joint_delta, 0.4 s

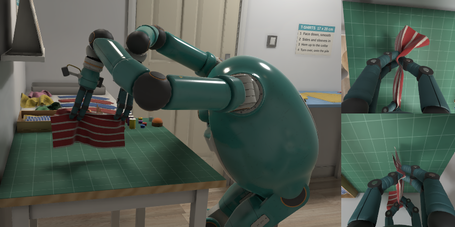R joints 147 16 -86 76 105 -82 -19, 449 189 146, 22 4 -98, -33 94 -4, 0, tips 0 3 142, 12 15 145, -12 14 146. L joints 105 71 -47 104 -99 103 -16, 573 239 152, 30 6 -95, 32 -95 4, 0, tips 0 8 146, 12 -4 148, -12 -5 147. Torso joints 349. Base. Camera 294 1308 412, -1 -98 -22, -100 -1 6

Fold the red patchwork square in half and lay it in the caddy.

R493502499486492501480500t500518489i500488495m500482492 L506488494475486496485500t500474484i500523487m500520489 B500500500
